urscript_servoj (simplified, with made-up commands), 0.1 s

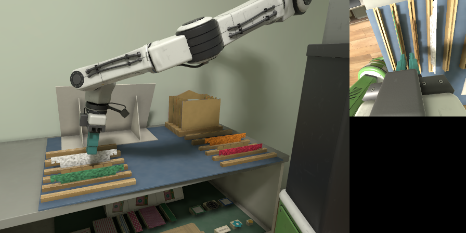R joints -133 68 97 56 -67 -65 -46, 227 596 110, -8 15 -99, 90 45 0, 12. Torso joints 593. Base. Camera -505 316 427, 96 2 -26, 3 -100 3
servoj([-2.3134, 1.1815, 1.6939, 0.9746, -1.1760, -1.1381, -0.8074])
rq_move(222)
set_torso([0.593])
set_base([0.000, 0.000, 0.0000])

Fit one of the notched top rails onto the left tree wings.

servoj([-2.2738, 1.1575, 1.6845, 0.9171, -1.1689, -1.1160, -0.7957])
